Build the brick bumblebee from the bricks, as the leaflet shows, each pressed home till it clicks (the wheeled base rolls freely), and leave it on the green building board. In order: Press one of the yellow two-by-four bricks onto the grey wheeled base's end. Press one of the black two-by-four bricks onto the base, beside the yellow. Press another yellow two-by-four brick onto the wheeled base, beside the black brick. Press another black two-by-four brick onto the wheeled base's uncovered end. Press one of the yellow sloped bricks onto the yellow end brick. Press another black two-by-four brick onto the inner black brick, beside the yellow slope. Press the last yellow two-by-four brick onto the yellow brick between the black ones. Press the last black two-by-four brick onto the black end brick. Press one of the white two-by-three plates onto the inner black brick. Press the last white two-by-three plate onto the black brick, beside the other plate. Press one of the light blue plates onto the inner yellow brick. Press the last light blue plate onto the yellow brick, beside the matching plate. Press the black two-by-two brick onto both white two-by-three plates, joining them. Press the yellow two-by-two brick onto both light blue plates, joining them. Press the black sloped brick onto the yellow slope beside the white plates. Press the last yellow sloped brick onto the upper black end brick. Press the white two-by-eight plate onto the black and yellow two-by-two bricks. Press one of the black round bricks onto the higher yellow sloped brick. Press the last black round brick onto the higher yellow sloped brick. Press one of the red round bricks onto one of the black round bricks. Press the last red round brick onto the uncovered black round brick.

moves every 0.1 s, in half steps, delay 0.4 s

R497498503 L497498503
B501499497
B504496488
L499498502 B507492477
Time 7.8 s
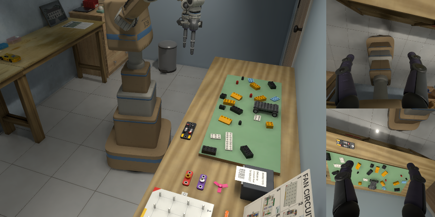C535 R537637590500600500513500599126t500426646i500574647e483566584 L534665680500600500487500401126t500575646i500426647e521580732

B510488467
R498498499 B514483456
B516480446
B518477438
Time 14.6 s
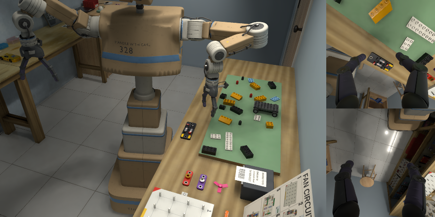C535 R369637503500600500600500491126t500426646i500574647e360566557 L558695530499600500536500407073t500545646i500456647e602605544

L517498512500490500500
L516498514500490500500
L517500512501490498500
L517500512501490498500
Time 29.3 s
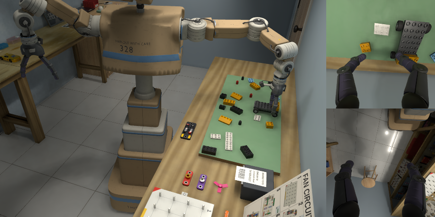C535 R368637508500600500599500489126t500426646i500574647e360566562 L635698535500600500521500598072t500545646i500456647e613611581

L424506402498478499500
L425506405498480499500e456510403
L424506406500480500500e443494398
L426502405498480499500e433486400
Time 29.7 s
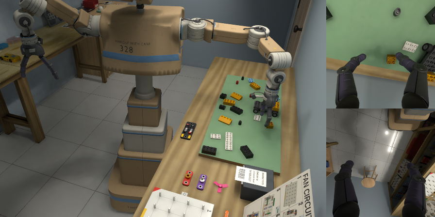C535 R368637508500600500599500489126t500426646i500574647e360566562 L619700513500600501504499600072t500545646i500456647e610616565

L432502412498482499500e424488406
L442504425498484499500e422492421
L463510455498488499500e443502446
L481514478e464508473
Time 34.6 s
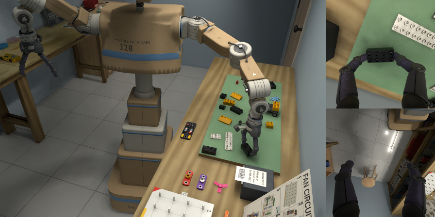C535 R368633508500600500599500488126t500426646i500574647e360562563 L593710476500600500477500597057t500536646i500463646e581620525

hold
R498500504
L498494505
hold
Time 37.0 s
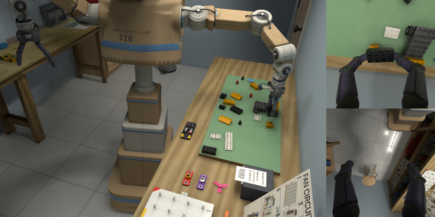C535 R368623508500600500599500488126t500426646i500574647e360552562 L634697533500600501519499598057t500536646i500463646e612599574

L509504535
L502504516500502500500
L499502506
R498498504
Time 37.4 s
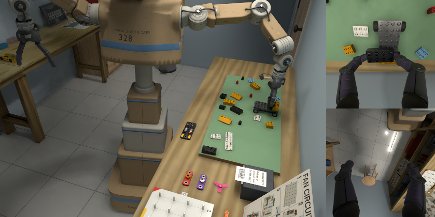C535 R368623508500600500599500488126t500426646i500574647e360552562 L642697555500600501533500595057t500536646i500463646e613591586

hold
hold
hold
hold
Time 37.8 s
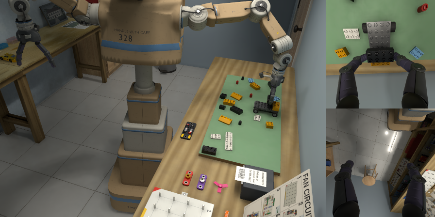C535 R368623508500600500599500489126t500426646i500574647e360552562 L643698560499600501535500594057t500536646i500463646e612590588

L497498501
L498498499
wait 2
L498504499
L499512497
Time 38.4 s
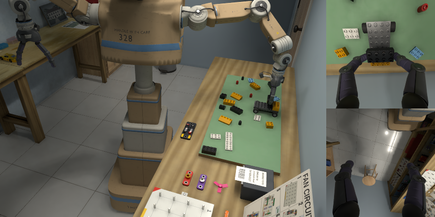C535 R368623508500600500599500489126t500426646i500574647e360552562 L643699560500600501535500594057t500536646i500463646e612590588

L500516500
L501518503
L499514502
L498508504
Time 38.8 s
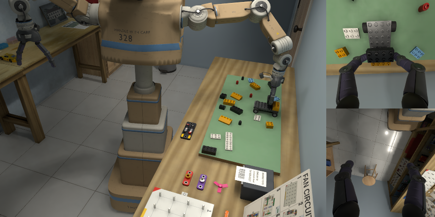C535 R368623508500600500599500489126t500426646i500574647e360552562 L643699559500600501535500594057t500536646i500463646e613591587

L497504503
L497502501
hold
hold
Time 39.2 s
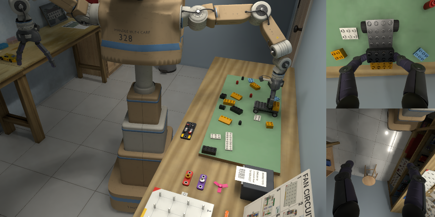C535 R368623508500600500599500489126t500426646i500574647e360552562 L644703559499600501535500594057t500536646i500463646e613594585

hold
hold
hold
hold
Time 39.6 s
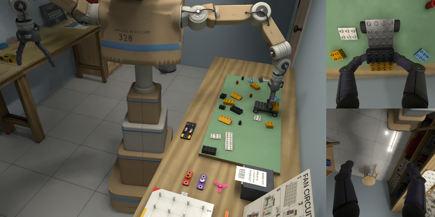C535 R368623508500600500599500489126t500426646i500574647e360552562 L643705559500600500535500594057t500536646i500463646e613594584

hold
L501498503
L503498503500502500500
hold
L499498502
hold
L498500504
L498502504
L499504502
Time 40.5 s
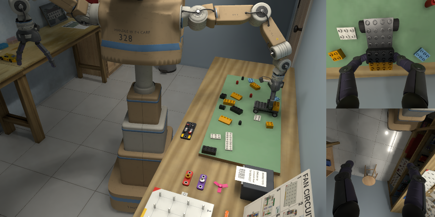C535 R368623508500600500599500489126t500426646i500574647e360552562 L644705559499600501536500593057t500536646i500463646e613594584

L497510501
L497516501
L497520501
L497522501
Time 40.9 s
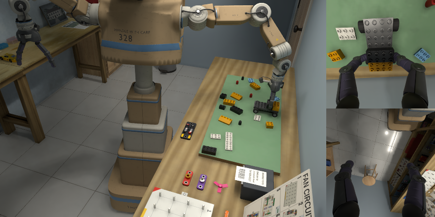C535 R368623508500600500599500489126t500426646i500574647e360552562 L644706559499600501536500593057t500536646i500463646e613595584

L498524499
hold
hold
L498514499
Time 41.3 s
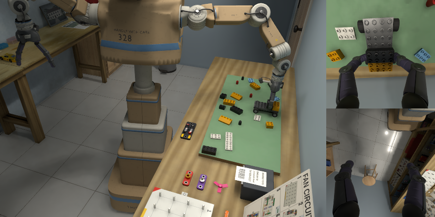C535 R367624508500600500599500489126t500426646i500574647e360552562 L644706559500600500536500593056t500536645i500463646e613596583

L498508499
L497502501
L497498501
L497496501
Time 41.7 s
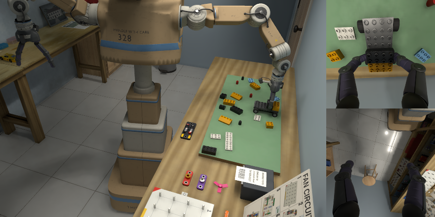C535 R367624508500600500599500489126t500426646i500574647e360552562 L644706559500600500536500593056t500536645i500463645e613596583

L495494502501498498500
L497492503
hold
hold
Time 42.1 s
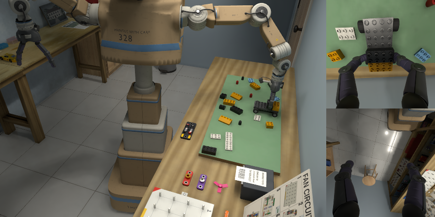C535 R368623508500600500599500489126t500426646i500574647e360552562 L644706559500600500536500593056t500536645i500463646e613595583

hold
hold
hold
hold
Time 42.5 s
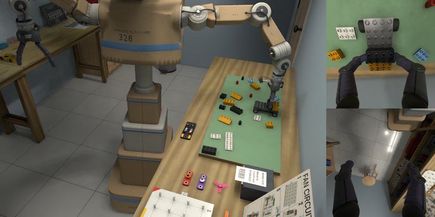C535 R368623508500600500599500488126t500426646i500574647e360552562 L644705559500600501535499594056t500536645i500463646e613594584

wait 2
L497498501499500502500
hold
L499498502499502502500
L499500502
L499502502
L499504502
L497510503
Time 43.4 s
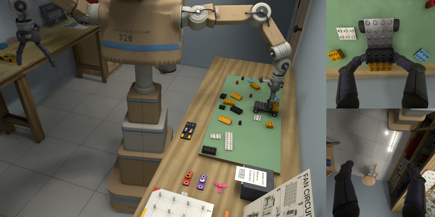C535 R368623508500600500599500489126t500426646i500574647e360552562 L644705559499600501536500593056t500536645i500463646e613595584

L497516503
L497520501
L499520502
L499518502
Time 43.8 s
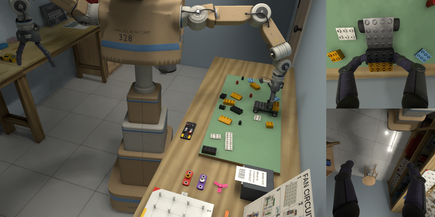C535 R368623508500600500599500489126t500426646i500574647e360552562 L644706559499600500536500593056t500536645i500463646e613595583

hold
hold
hold
L499506502
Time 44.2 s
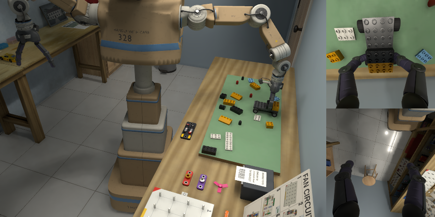C535 R367624508500600500599500489126t500426646i500574647e360552562 L644707559499600500536500593056t500536645i500463646e613596582

L499498502t500475493i500538489
L499498502t500491498i500514498
Lt500501500i500499500
Lt500503500i500497500
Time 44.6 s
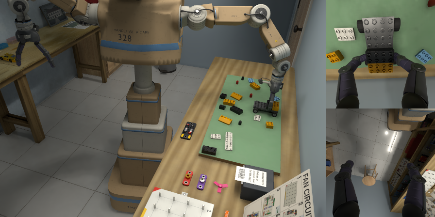C535 R367624508500600500599500489126t500426646i500574647e360552562 L644707559499600500536500593056t500536645i500463646e613596582

Lt500504500i500496500
Lt500507500i500495500
L499498502t500506501
Lt500503501i500498501
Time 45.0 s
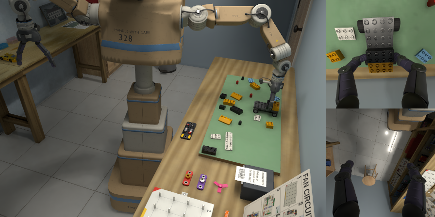C535 R368623508500600500599500489126t500426646i500574647e360552562 L644707559499600500536500593060t500538645i500461646e613596583

hold
hold
L497484501i500501500
L497470503
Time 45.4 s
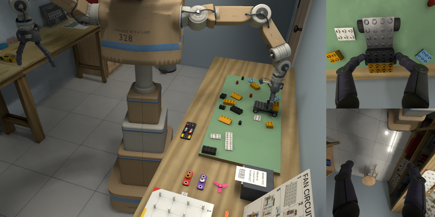C535 R368623508500600500599500489126t500426646i500574647e360552562 L644707559499600501536500593072t500545646i500456646e613596583

L491458505500506500500e499484526
L481454509500516500500e497476536
L459468517500534500500
L440486526500550500500
L433496527500558500500
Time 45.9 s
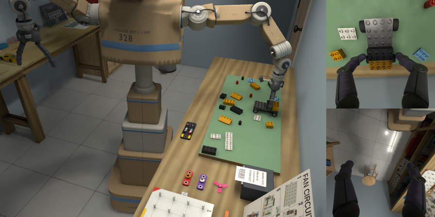C535 R368623508500600500599500489126t500426646i500574647e360552562 L644703559499600501537500593071t500544646i500456647e613594584

L432498529499560502500
L433496527499558502500
L431496526500558500500
L431498526500558500500
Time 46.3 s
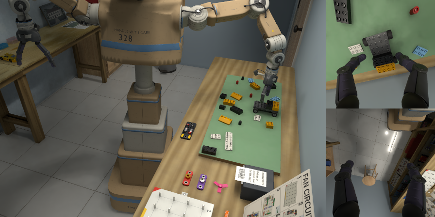C535 R368623508500600500599500488126t500426646i500574647e360552562 L634698563500600501562500578071t500544646i500456647e612587592

L432498529499558502500
L432498529499558502500
L433498527499558502500e496492509
L433500527499558502500e498498510
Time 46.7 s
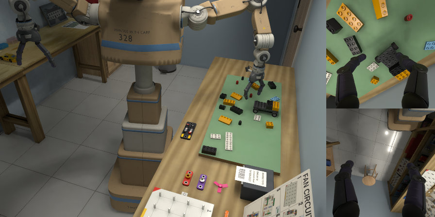C535 R368623508500600500599500489126t500426646i500574647e360552562 L619698568501600501590499543071t500544646i500456647e610582597

L433504527500558500500
L444514521500552500500
L459524517499544502500
L475528511499526502500
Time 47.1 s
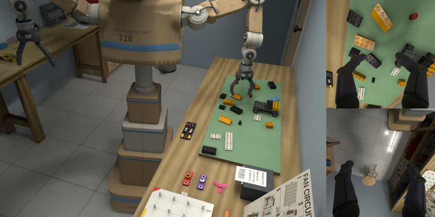C535 R368623508500600500599500489126t500426646i500574647e360552562 L604698574500600500600500499071t500544646i500456647e609578599

L490524507500508500500
L498516504
L499506502
hold
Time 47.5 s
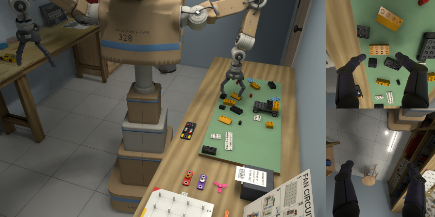C535 R368623508500600500599500489126t500426646i500574647e360552562 L594702578500600500593500464071t500544646i500456647e610581597

hold
hold
L498498499
L499502497
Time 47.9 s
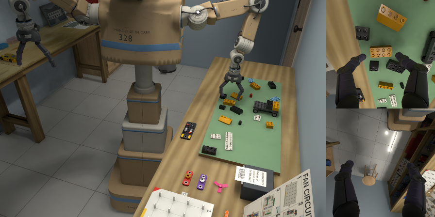C535 R368623508500600500599500489126t500426646i500574647e360552562 L593706578500600500593500463071t500544646i500456647e611584595

L497508497500498500500
L497514497
L498522499
L499528502
L499524502
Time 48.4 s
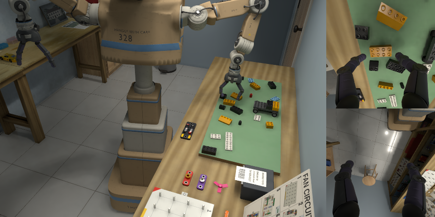C535 R368623508500600500599500489126t500426646i500574647e360552562 L593707577500600500593500463071t500544646i500456647e611585594

L499518502
hold
L498500504
hold
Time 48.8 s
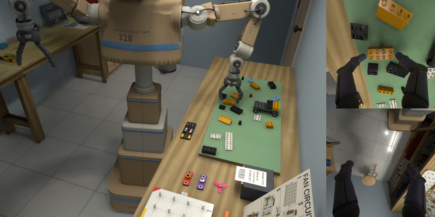C535 R368623508500600500599500489126t500426646i500574647e360552562 L593712577500600500593500464071t500544646i500456647e612589590

Lt500495500i500505500
hold
Lt500495500i500505500
Lt500495500i500505500
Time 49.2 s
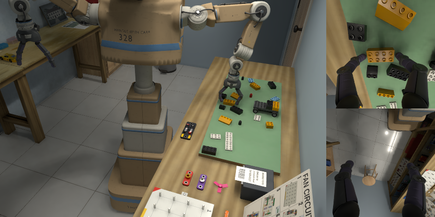C535 R368623508500600500599500489126t500426646i500574647e360552562 L593714577500600500593500464071t500544646i500456647e613592588

Lt500495500i500505500
Lt500495499i500509499
Lt500482496i500527494
Lt500471491i500543485
Lt500468489i500546481
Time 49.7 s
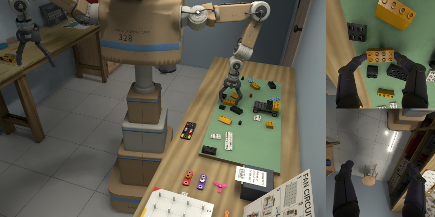C535 R368623508500600500599500489126t500426646i500574647e360552562 L593714577500600500593500463061t500538646i500461647e613592588

Lt500466489i500548480
Lt500467489
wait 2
L499484502
L502468501498498499500
L507454499500484500500e492464538
L515444496500468500500
L530444492500454500500
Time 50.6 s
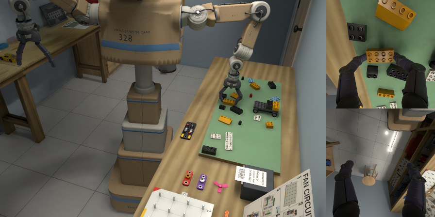C535 R368623508500600500599500489126t500426646i500574647e360552562 L593714577500600500593500463057t500536645i500463646e613592588

L545454487500442500500
L554468483500438500500
L559478481499438502500
L562486480500436500500
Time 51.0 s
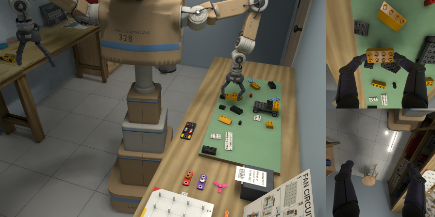C535 R368623508500600500599500488126t500426646i500574647e360552562 L596703576500600500598500480057t500536645i500463646e611584596

L562492480500436500500e504512495
L564496480500436500500e507518494
L564496480500436500500e508520488
L562496480500438500500e508522482
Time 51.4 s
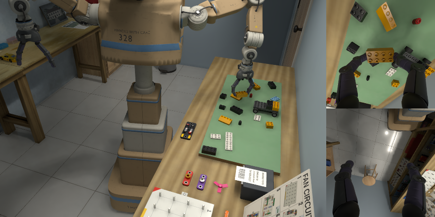C535 R368623508500600500599500489126t500426646i500574647e360552562 L608697572499600500597501526057t500536645i500463646e608579600

L563496478500438500500e508524482
L557498482501444498500
L546498486499452497500
L531502490499466497500
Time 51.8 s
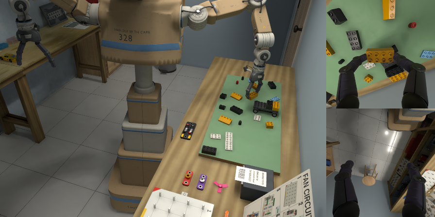C535 R368623508500600500599500489126t500426646i500574647e360552562 L622697567499600500573501569057t500536645i500463646e610582598

L515506496500484500500
L506504501500494500500
hold
L499498502
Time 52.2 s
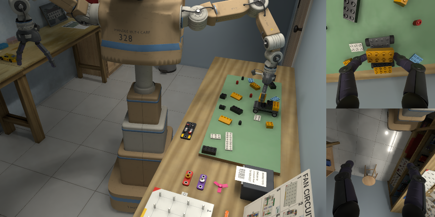C535 R368623508500600500599500489126t500426646i500574647e360552562 L634697563499600500540501592057t500536645i500463646e611586595

hold
L497498503
hold
hold
hold
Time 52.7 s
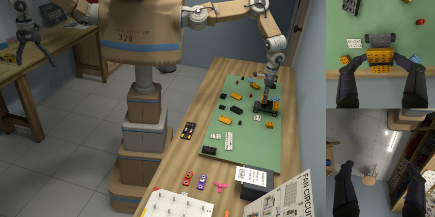C535 R368623508500600500599500489126t500426646i500574647e360552562 L636699562499600500536501593057t500536645i500463646e612588593

L499502502
L498510504
L497516503
L497518501
L499514502
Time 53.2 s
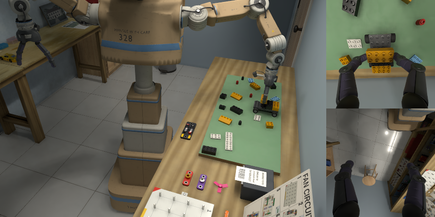C535 R368623508500600500599500489126t500426646i500574647e360552562 L635699562499600500536501593057t500536645i500463646e612588593

L499510502
hold
L499500502
hold
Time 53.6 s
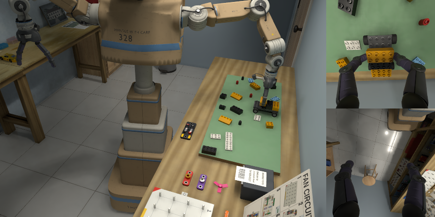C535 R368623508500600500599500489126t500426646i500574647e360552562 L635703562499600500536501593057t500536645i500463646e612590591

hold
hold
hold
hold
hold
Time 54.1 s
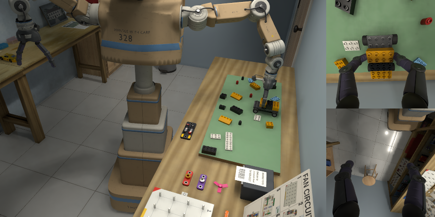C535 R368623508500600500599500489126t500426646i500574647e360552562 L635704562499600500536501593057t500536645i500463646e612591590

hold
L499498502
L502500501
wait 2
L499498502
L499500502
L499502502
L499504502
L499510502
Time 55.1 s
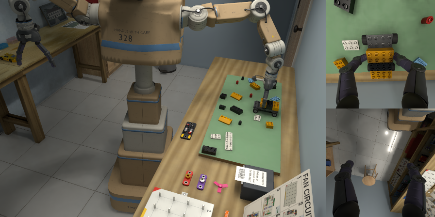C535 R368623508500600500599500489126t500426646i500574647e360552562 L636705562499600500536501593057t500536645i500463646e612591589

L497516501
L497520501
L499520502
L499516502
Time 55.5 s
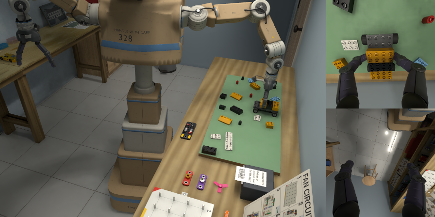C535 R368623508500600500599500489126t500426646i500574647e360552562 L636706562499600500536501593056t500536645i500463646e613592589

hold
hold
L500516500
L500512500
